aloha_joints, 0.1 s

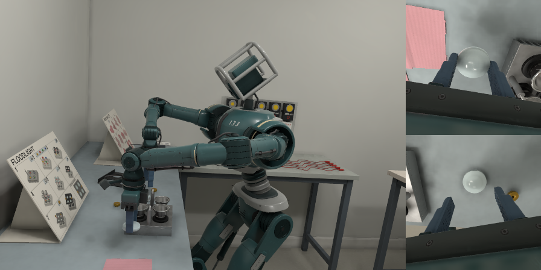R joints 100 38 -108 113 -87 76 74, 401 -126 87, 0 0 -100, 0 -100 0, 68. L joints 98 38 -110 79 -80 77 16, 543 233 84, -1 -1 -100, -39 -92 1, 51. Torso joints 353. Base. Camera 752 1159 574, -41 -89 -20, -91 40 9
[1.714, 0.659, -1.918, 1.379, -1.393, 1.339, 0.282, 0.46, 1.742, 0.655, -1.883, 1.980, -1.521, 1.324, 1.299, 0.62, 0.353, 0.000, 0.000, 0.000]

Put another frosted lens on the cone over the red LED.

[1.714, 0.659, -1.919, 1.378, -1.393, 1.339, 0.281, 0.37, 1.727, 0.655, -1.892, 1.977, -1.539, 1.311, 1.299, 0.62, 0.353, 0.000, 0.000, 0.000]
